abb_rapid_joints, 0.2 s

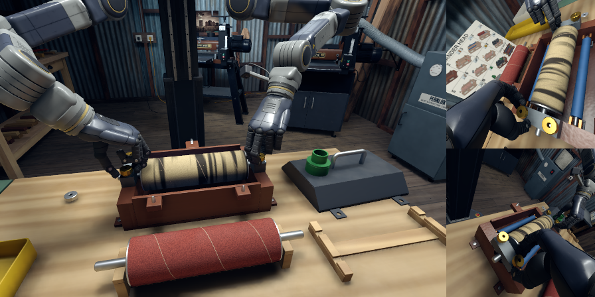R joints 38 72 -89 66 110 -84 -92, 483 -145 117, -1 0 -100, -45 89 0, 27, tips 15 26 124, 24 68 125, 7 68 125, -10 40 66, -21 39 59. L joints 57 82 -110 102 70 -36 12, 478 156 117, -1 1 -100, -75 66 1, 28, tips 15 -25 124, 23 -68 125, 6 -68 125, -10 -40 66, -22 -39 59. Torso joints 678. Base. Camera 931 -14 397, -86 16 -48, 18 98 0
T_ROB_R: MoveAbsJ [37.8,71.8,-89.0,65.9,110.0,-83.6,-91.8], vmax, fine, tool0;
T_ROB_R: g_MoveTo 27.5;
T_ROB_R: Set_thumb [15.0,25.8,123.8];
T_ROB_R: Set_index [23.6,68.4,124.9];
T_ROB_R: Set_middle [6.6,68.1,125.0];
T_ROB_R: Set_ring [-9.9,40.5,66.1];
T_ROB_R: Set_little [-21.1,39.3,59.2];
T_ROB_L: MoveAbsJ [57.0,81.8,-110.0,102.4,69.6,-36.4,11.7], vmax, fine, tool0;
T_ROB_L: g_MoveTo 27.9;
T_ROB_L: Set_thumb [15.0,-25.3,124.2];
T_ROB_L: Set_index [23.5,-67.8,125.0];
T_ROB_L: Set_middle [6.3,-68.5,125.3];
T_ROB_L: Set_ring [-9.9,-40.0,65.7];
T_ROB_L: Set_little [-21.7,-39.0,59.1];
Set_torso [677.6];
Set_base [0.0,0.0,0.0];

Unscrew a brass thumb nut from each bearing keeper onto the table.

T_ROB_R: MoveAbsJ [43.9,70.6,-90.1,73.2,107.8,-74.9,-78.4], vmax, fine, tool0;
T_ROB_R: Set_thumb [15.0,25.5,123.8];
T_ROB_R: Set_middle [6.9,68.1,124.9];
T_ROB_R: Set_ring [-9.9,40.5,66.3];
T_ROB_R: Set_little [-21.5,39.3,58.5];
T_ROB_L: MoveAbsJ [56.0,82.6,-109.0,96.3,92.7,-36.9,-20.8], vmax, fine, tool0;
T_ROB_L: g_MoveTo 27.8;
T_ROB_L: Set_thumb [14.3,-25.6,124.3];
T_ROB_L: Set_index [23.5,-67.1,125.0];
T_ROB_L: Set_middle [6.1,-67.9,125.2];
T_ROB_L: Set_ring [-10.0,-40.4,64.9];
T_ROB_L: Set_little [-21.4,-38.9,59.1];
Set_base [-0.1,0.1,0.0];
